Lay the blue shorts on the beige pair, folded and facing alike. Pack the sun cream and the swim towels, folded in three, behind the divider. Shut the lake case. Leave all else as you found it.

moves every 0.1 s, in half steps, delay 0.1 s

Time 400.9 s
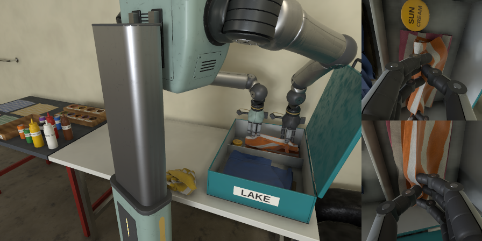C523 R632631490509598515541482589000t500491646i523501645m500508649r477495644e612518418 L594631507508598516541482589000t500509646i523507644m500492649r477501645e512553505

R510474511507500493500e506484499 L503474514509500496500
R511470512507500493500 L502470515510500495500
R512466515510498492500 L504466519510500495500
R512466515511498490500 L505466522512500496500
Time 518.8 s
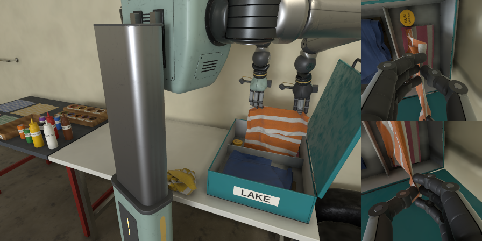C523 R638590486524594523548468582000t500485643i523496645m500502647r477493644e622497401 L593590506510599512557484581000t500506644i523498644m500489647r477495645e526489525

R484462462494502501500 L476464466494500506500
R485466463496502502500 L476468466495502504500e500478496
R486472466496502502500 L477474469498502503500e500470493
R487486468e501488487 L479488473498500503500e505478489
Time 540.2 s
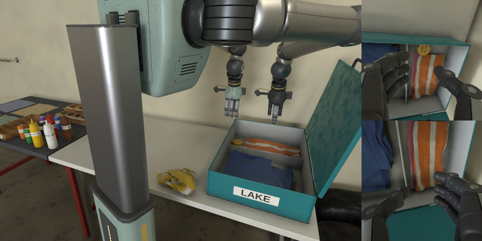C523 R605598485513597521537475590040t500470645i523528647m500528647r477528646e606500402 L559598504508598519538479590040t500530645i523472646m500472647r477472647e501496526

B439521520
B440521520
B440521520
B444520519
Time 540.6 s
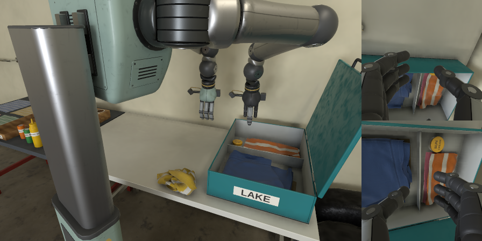C523 R575599481512597522531476592040t500470645i523528647m500528647r477528646e581500399 L528599498507598520532479592040t500530645i523472646m500472647r477472647e470496516

B449518518
B457515514
B464513512
B475509509
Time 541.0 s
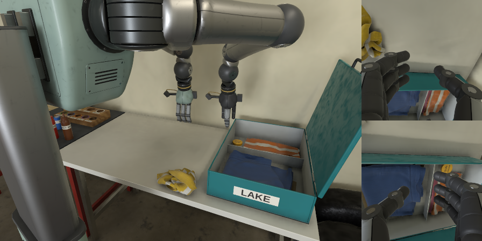C523 R550598477511597522526475593040t500470645i523528647m500528647r477528646e560501395 L502598491506598520527479594040t500530645i523472646m500472647r477472647e443496505

B486505505
hold
hold
hold
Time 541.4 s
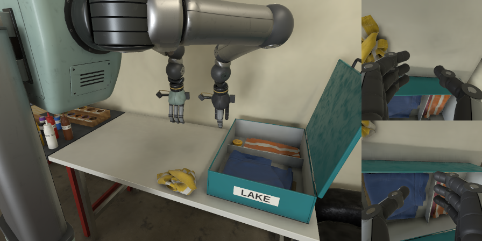C523 R545598476510597523525475594040t500470645i523528647m500528647r477528646e553501394 L497599489506598520526479594040t500530645i523472646m500472647r477472647e434496502

hold
hold
hold
hold
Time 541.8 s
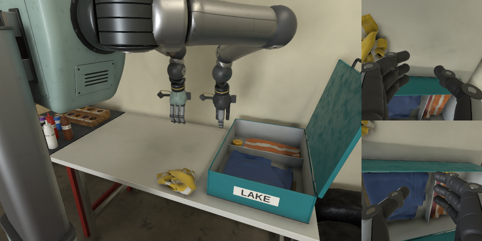C523 R545599476510597523525475594040t500470645i523528647m500528647r477528646e553501393 L497599489506598520526479594040t500530645i523472646m500472647r477472647e434496502

hold
hold
hold
R482500484499504502500 L488500489497498500500
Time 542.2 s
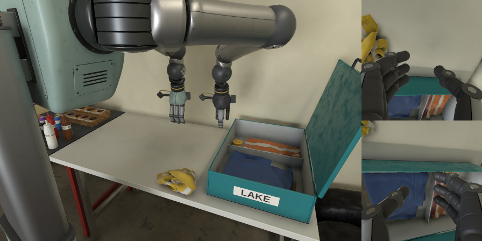C523 R545599476510597523525476594040t500470645i523528647m500528647r477528646e553501393 L497599489505598520526479594040t500530645i523472646m500472647r477472647e434496502

R465502467497508503500 L477502477497496500500
R455504455495512503500 L471506469496494499500
R447506448493514505500 L468508464493492499500
R442508444493514505500e504510490 L465510461492492501500
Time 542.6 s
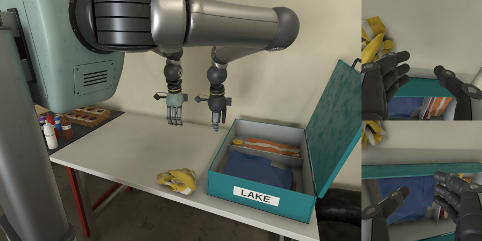C523 R538600468509598519532479592040t500470645i523528647m500528647r477528646e554502391 L493600484505598517523482596040t500530645i523472646m500472647r477472647e433497503

R441510443493516508500e501506493 L465510461492492501500e495500506
R439510442493516508500 L464512463492492501500e499488502
R439512442492516506500 L465512461492492501500
R444518443492516506500 L465520458490492502500
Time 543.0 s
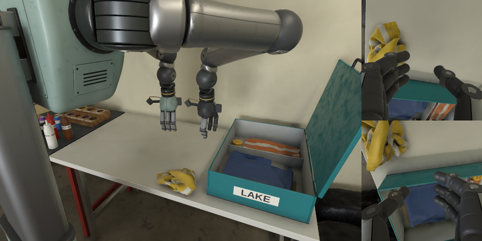C523 R525602456506599513544485589040t500470645i523528647m500528647r477528646e555503388 L486603476504599512517488598040t500530645i523472646m500472647r477472647e431497504

R445526444492518506500 L463530460490490502500
R451538447492520506500 L465544461493488502500
R455546448492520506500 L465556458493488502500
R463546451490520505500e495528503 L468558461493488502500
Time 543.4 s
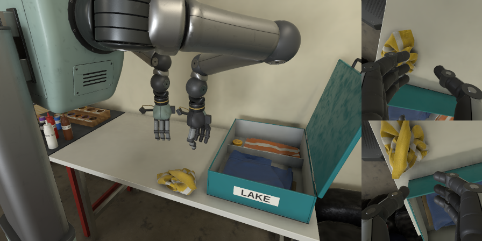C523 R514610443503600507557493582040t500470645i523528647m500528647r477528646e554509387 L478611467502600506509494599040t500530645i523472646m500472647r477472647e429504505

R467544455492518503500 L472554465492488501500
R472536465495514503500 L477544472493490502500e489546498
R478526473495512503500 L482534479496494502500
R488514484 L488518487497496500500
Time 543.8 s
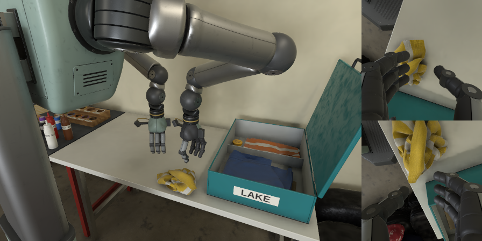C523 R508619435501600501567499574040t500470645i523528647m500528647r477528646e553515387 L473622460500600501501499600040t500530645i523472646m500472647r477472647e428514504

R494504495
hold
hold
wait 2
R497508497500496500500t500498500i500502500m500502500r500502500 L498512499t500496500i500503500m500504500r500504500
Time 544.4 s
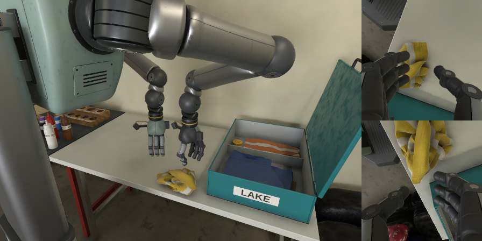C523 R507620433500600500568500573040t500470645i523528647m500528647r477528646e553517387 L472624459500600500500500600040t500530645i523472646m500472647r477472647e427517504

R497516495500490497500 L503526497t500494500i500505500m500506500r500505500
R497524492498486496500i500502500 L502536494498500499500r500505500
R495528490497482495500 L502540494t500498500i500500501m500501500r500501500
R495532488497480495500 L502546494497500500500t500495498i500502499m500503499r500503499
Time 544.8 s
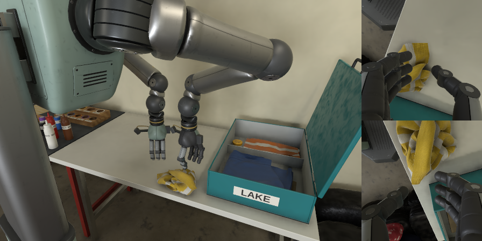C523 R507624432502600499562500578043t500469645i523529647m500530647r477530646e552519388 L473630458500600499500501600030t500525645i523476646m500477647r477476647e427520502

R494534489498480496500 L505548494t500499500i500502500m500501500r500501500
R495536490498484496500 L504548493r500501500
R498540490498486496500e488516514 L502548494498500499500
R497542495498492499500 L503546497
